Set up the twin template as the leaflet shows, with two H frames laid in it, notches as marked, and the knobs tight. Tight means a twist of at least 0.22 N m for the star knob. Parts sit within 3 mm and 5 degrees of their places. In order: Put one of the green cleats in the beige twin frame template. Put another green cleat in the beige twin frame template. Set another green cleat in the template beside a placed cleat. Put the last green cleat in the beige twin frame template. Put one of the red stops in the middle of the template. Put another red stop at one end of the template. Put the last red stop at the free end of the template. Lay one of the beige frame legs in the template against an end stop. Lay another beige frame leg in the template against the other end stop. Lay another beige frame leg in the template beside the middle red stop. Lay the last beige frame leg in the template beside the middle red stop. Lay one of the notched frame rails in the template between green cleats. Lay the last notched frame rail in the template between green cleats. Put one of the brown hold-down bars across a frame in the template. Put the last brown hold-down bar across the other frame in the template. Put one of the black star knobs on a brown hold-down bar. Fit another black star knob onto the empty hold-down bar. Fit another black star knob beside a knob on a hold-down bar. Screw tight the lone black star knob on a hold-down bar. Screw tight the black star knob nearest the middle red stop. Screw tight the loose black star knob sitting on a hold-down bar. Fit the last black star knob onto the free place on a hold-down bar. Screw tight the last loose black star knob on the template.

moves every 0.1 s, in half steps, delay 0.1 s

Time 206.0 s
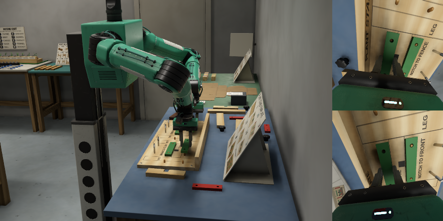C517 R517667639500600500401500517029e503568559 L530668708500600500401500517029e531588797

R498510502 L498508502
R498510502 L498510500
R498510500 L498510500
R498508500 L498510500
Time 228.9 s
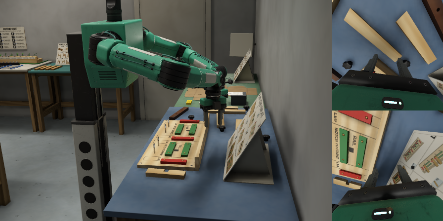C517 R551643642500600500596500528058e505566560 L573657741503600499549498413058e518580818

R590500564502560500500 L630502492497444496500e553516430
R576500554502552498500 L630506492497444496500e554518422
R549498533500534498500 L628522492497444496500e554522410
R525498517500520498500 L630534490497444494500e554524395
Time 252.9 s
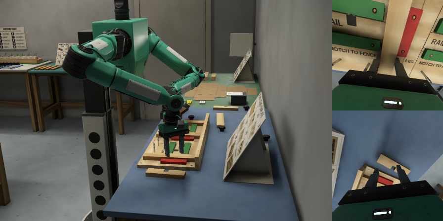C517 R504651581500600500411500454052e424552561 L499671687500600500483500401041e536611773

L498502502500500500511
hold
hold
L498498502
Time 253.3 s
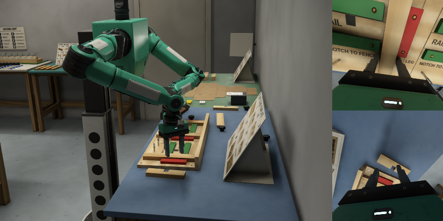C517 R504651581500600500411500454052e424552561 L499672687500600500483500401052e535612772

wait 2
L498496502
R499498504500500500506 L498494502e505492495
R502498512500506500500 L498490502
R508498525500514500500 L498486502
R520496556500534500500 L500482502
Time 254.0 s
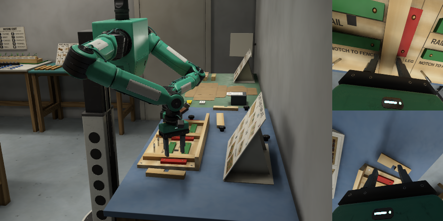C517 R504651582500600500410500456058e424553561 L499670687500600500483500401052e536610772

R532496586500556500500 L501480504
R544498611500570500500e591514497 L506480513
R550498622502578500500e603514502 L516480526500502500506
R550496628502582498500e610518509 L534484556
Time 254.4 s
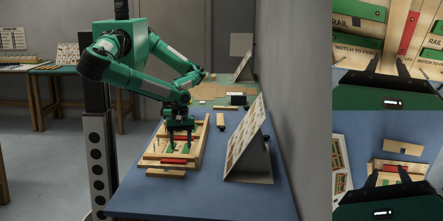C517 R512651600499600500400499496058e436555560 L500667689500600500483500401054e537609773

R548498629500584498500e615524516 L550488584
R548498629500584500500e621530525 L563492604
R548496629502582500500e620532536 L568496612
R548498625502582498500e617532544 L570498613
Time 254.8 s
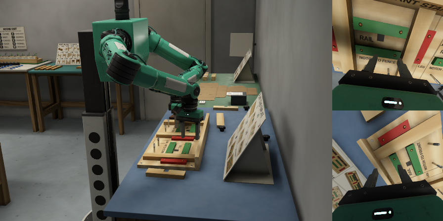C517 R522651627499600500416499554058e461560564 L511665706500600500482500402058e541604791

R548498623502582498500 L568498612
R546498623502582500500 L568500612500502500500
R548496627502584500500 L570498611e480446616
R548498627500582500500 L570498611e475444607
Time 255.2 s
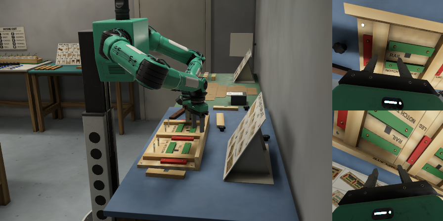C517 R533651653500600500460499592058e485567574 L526664730500600500481500402058e540595818

R548498629500582500500 L570498613e466446604
R546498625500582500500 L568500614e459452595
R548498625502582498500 L570498611e456452587
R548498625502584498500 L570498611e456454575
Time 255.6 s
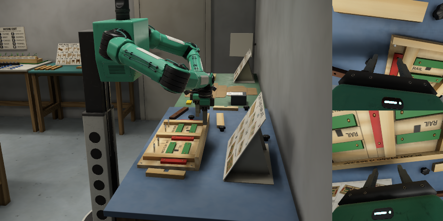C517 R543651679499600500519500598058e505576593 L542664754500600500481500402058e533584840

R548498623500582498500 L570498609500502500500
R548498623500582500500 L570500611
R548500623502582500500e549528618 L570504611
R547504621502582498500 L570506609502500498500
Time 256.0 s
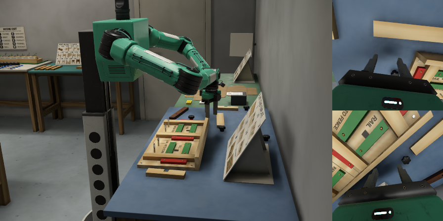C517 R554651706499600500571501570058e519585616 L557665778499600499480499402058e523575855

R545510619500582498500 L570508607
R545520619500582498500 L570510609e479482521
R544528615502578498500 L570510607500502500500e486486514
R537536594502564498500 L567508600e493492507
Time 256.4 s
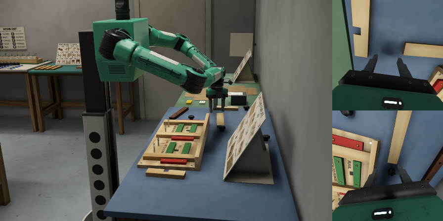C517 R564654732499600500598501518058e526590643 L572667801500600500480500402058e516570862

R527542565502546498500 L554506585e498498502
R515542534502526498500 L538502557
R505538509502510498500 L518500528
R499532496 L505498509
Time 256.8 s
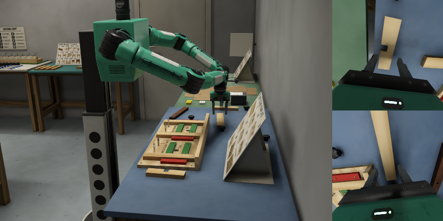C517 R570663745499600500599501489058e526595662 L583669817499600500479500402058e515569863

R499524496
R498514498
R498508498
hold
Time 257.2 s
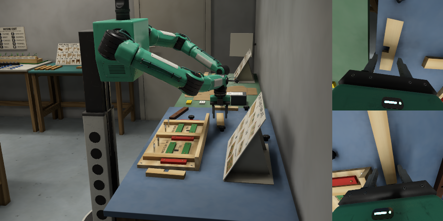C517 R570668745500600500599500489058e524597664 L583669818500600500479500402058e515569863

hold
hold
hold
hold
R497496494 L497496494
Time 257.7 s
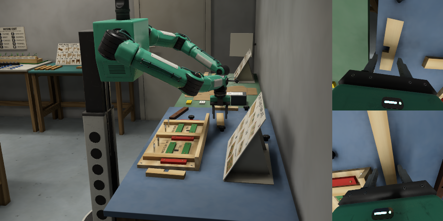C517 R570668744500600500599500489058e524598664 L583669818500600500479500402058e515569863

hold
hold
hold
hold
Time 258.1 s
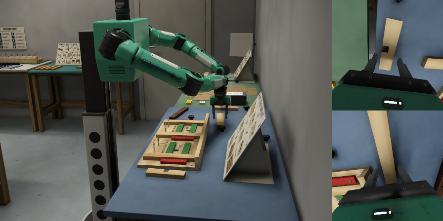C517 R570668744500600501599500489058e524598663 L583669818500600500479500402058e515569863

R497510494 L496508501
R499522490498498500500 L494520501500502498500
R499532492 L494524501
R499530496500500500500 L498520498
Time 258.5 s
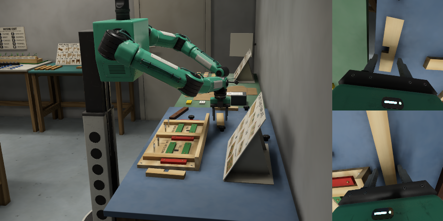C517 R570671743500600500599500489058e524599663 L583672818500600500479500402058e515570863

R498520498 L498512498
R498506498
hold
R498498498500500500470 L498496498500500500470
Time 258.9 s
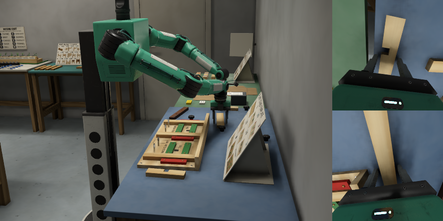C517 R570675743500600500599500489058e523600664 L583674818500600500478500402058e515572862

hold
R498498498
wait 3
R498494498
R498488498
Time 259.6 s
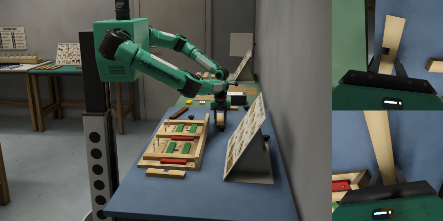C517 R570675743499600500599501489041e523600665 L583674818500600500478500402041e515572862

R498470498
R499454492502496500500
R506440469502482500500
R513432438500462500500
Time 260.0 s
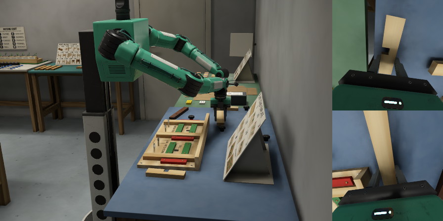C517 R570670742500600500600500490041e524598662 L583674818500600500478500402041e515571862

R521430394500432500500
R525430361500408500500
R523430345500392500500
R513434351498388500500
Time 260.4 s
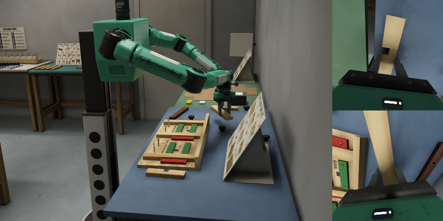C517 R574656723500600500594500535041e527589643 L583674818500600500479500402041e515571862

R501448365498388500500
R492460374498388500500
R482478383500386502500
R473490393500388502500
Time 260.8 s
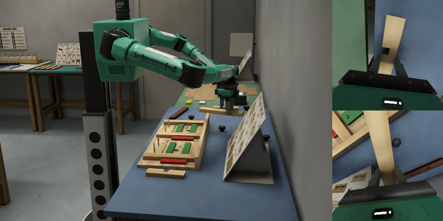C517 R576645694500600500538500592041e522578617 L583674818500600500478500402041e515572862

R463498406498388500500
R454498416498386500500
R442498429498388500500
R431498439500390502500
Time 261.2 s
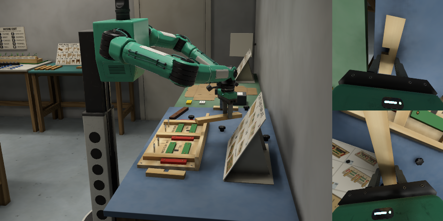C517 R568644674500600500458500591041e513572600 L583674818500600500478500402041e515572862

R420498451500388502500e451476442
R412498460498386502500e454472448
R399498472498386500500
R388500481498388502500
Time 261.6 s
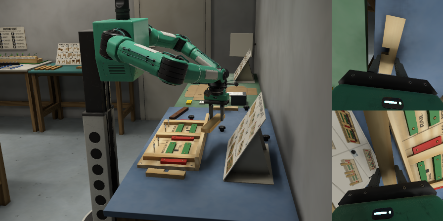C517 R553644663500600500405500531041e502567587 L583674818500600500478500402041e515571862

R380498493500388502500
R371500504500386502500
R359510516498386500500e475492481
R352522525498388500500
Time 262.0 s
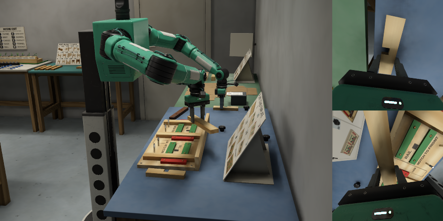C517 R528644661500600500413500451041e492565579 L583674818500600500478500402041e515571862

R355536532498398502500
R368548535498412502500
R409556527500442500500
R450558515500468500500
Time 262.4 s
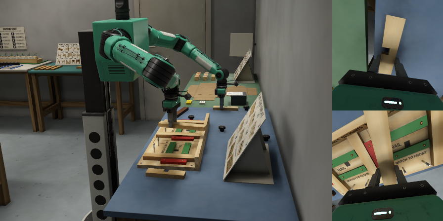C517 R499652667500600500469500405041e491569579 L582674818500600500478500402041e515571862

R480550505e508526511
R492540501e505518509
R498526498500500500500
R498512498
